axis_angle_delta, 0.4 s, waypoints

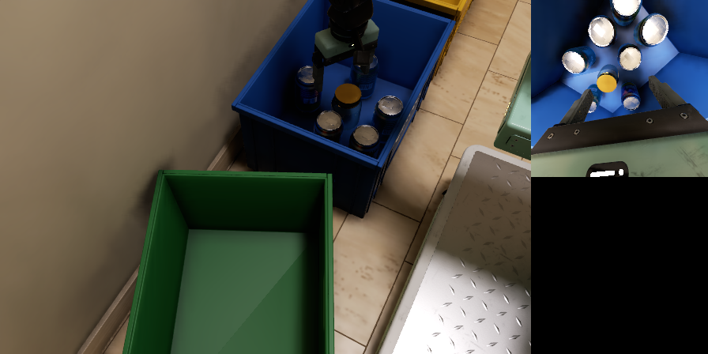R 599 -273 225, 0 1 -100, 59 80 0, 98. Camera 369 382 987, 29 -42 -86, -87 -49 -5

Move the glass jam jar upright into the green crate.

position: -0.6 -6.0 -7.1; rotation: -0.05 -0.03 -1.00 6.7
